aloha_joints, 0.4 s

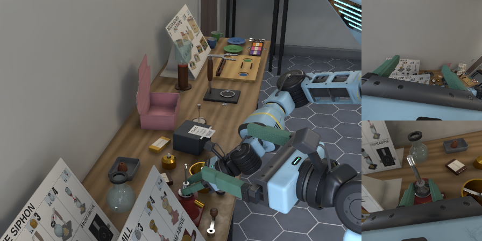R joints 80 36 -102 102 7 -60 -87, 573 -148 913, 82 7 -56, 10 -100 2, 35. L joints 44 59 30 131 -95 75 23, 381 362 1400, 89 -46 -7, -44 -88 16, 110. Torso joints 504. Base. Camera 315 949 1792, 21 -84 -50, -97 -23 -2
[0.772, 1.021, 0.530, 2.289, -1.658, 1.311, 0.410, 1.00, 1.403, 0.632, -1.777, 1.775, 0.121, -1.044, -1.524, 0.32, 0.504, 0.000, 0.000, 0.000]

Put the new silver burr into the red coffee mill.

[0.773, 1.022, 0.529, 2.290, -1.658, 1.311, 0.411, 1.00, 1.396, 0.630, -1.781, 1.767, 0.118, -1.040, -1.524, 0.44, 0.504, 0.000, 0.000, 0.000]
